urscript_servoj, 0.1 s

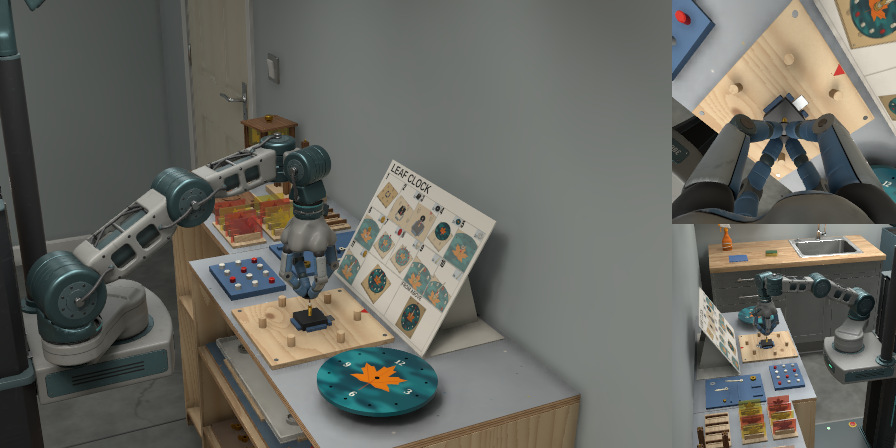R joints 125 -136 55 35 74 90 24, 437 -120 84, 0 0 -100, 5 -100 0, 12, tips 0 -15 156, 16 0 156, 0 16 156, -15 0 156. Torso joints 585. Base. Camera -187 -1594 871, 39 84 -38, 91 -42 0
servoj([2.1864, -2.3726, 0.9523, 0.6178, 1.2831, 1.5678, 0.4211])
rq_move(235)
set_thumb([0.000, -0.015, 0.156])
set_index([0.016, 0.000, 0.156])
set_middle([0.000, 0.016, 0.156])
set_ring([-0.015, 0.000, 0.156])
set_torso([0.585])
set_base([0.000, 0.000, 0.0000])

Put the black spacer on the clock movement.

servoj([2.1573, -2.3453, 0.9541, 0.6317, 1.2726, 1.5722, 0.4334])
rq_move(255)
set_thumb([0.000, -0.007, 0.152])
set_index([0.002, 0.000, 0.148])
set_middle([0.000, 0.002, 0.149])
set_ring([-0.001, 0.000, 0.149])
set_base([0.000, 0.000, 0.0001])
